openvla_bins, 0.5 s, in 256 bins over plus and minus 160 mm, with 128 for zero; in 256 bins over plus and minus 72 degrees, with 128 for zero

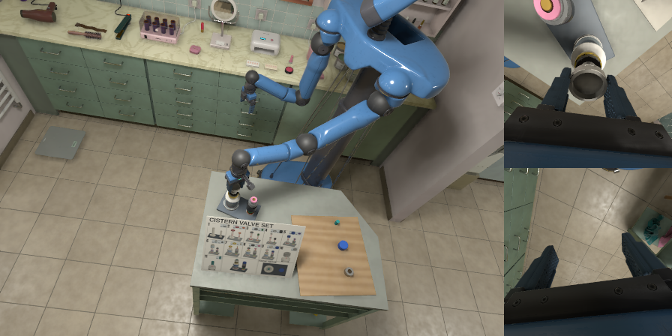R -32 -381 1924, -15 54 83, 49 77 -41, 94. L -77 85 1437, -15 54 83, -88 32 -37, 49. Base. Camera 2287, 15 -54 -83

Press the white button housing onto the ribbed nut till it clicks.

128 128 128 128 128 128 255 126 132 135 128 128 128 106 128 128 128
